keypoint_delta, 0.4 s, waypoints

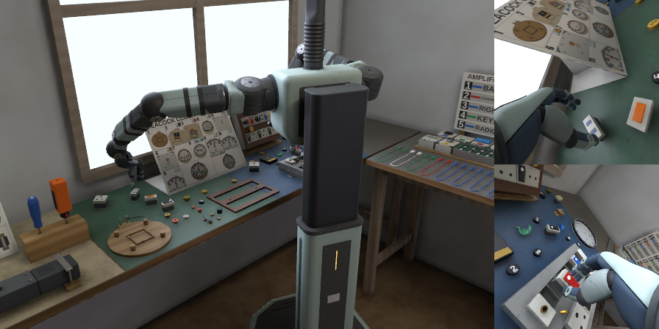R 201 703 1778, -1 100 3, 69 -1 72, 16, tips 12 25 104, 19 54 105, 5 54 105, -8 36 47. L -447 731 1525, 0 100 -1, -15 -1 -99, 58, tips 12 -4 105, 20 -74 105, 5 -74 105, -8 -34 55. Base. Camera 800, -1 40 92, 100 2 0

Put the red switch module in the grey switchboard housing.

R502503501513499510493499488t504529487i499485494m500486493r500500500 L500500500t500500500i500499500m500500500r500500500 B500500500
